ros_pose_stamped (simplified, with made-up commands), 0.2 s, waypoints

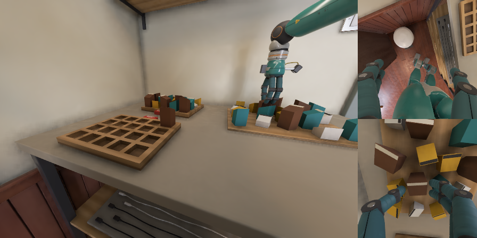R 474 -596 885, 0 0 -100, -75 66 0, 46, tips 0 -32 146, 12 31 147, -12 31 147. L 300 220 1073, 1 0 -100, 38 -93 0, 126, tips 0 75 145, 12 -74 147, -12 -74 147. Base. Head -26 20. Camera 183 -41 976, 85 -41 -34, -44 -90 0
right_pose: {position: {x: 0.4745, y: -0.5956, z: 0.8847}, orientation: {x: -0.412, y: 0.911, z: 0.000, w: 0.000}}
right_gripper: {position: 0.0459}
right_thumb: {thumb_x: 0.0000, thumb_y: -0.0322, thumb_z: 0.1458}
right_index: {index_x: 0.0115, index_y: 0.0308, index_z: 0.1469}
right_middle: {middle_x: -0.0115, middle_y: 0.0308, middle_z: 0.1468}
left_pose: {position: {x: 0.2998, y: 0.2198, z: 1.0732}, orientation: {x: -0.981, y: -0.193, z: -0.005, w: 0.000}}
left_gripper: {position: 0.1261}
left_thumb: {thumb_x: 0.0000, thumb_y: 0.0751, thumb_z: 0.1454}
left_index: {index_x: 0.0115, index_y: -0.0740, index_z: 0.1466}
left_middle: {middle_x: -0.0115, middle_y: -0.0740, middle_z: 0.1466}
base: {forward: 0.0000, left: 0.0000, turn_left: 0.000}
head: {pan: -0.451, tilt: 0.348}

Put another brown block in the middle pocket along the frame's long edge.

right_pose: {position: {x: 0.4746, y: -0.5956, z: 0.8757}, orientation: {x: -0.412, y: 0.911, z: -0.004, w: 0.003}}
right_gripper: {position: 0.0467}
right_thumb: {thumb_x: 0.0000, thumb_y: -0.0327, thumb_z: 0.1458}
right_index: {index_x: 0.0115, index_y: 0.0310, index_z: 0.1469}
right_middle: {middle_x: -0.0115, middle_y: 0.0305, middle_z: 0.1468}
left_pose: {position: {x: 0.2998, y: 0.2200, z: 1.0732}, orientation: {x: -0.981, y: -0.193, z: -0.005, w: 0.000}}
base: {forward: -0.0001, left: -0.0001, turn_left: 0.000}
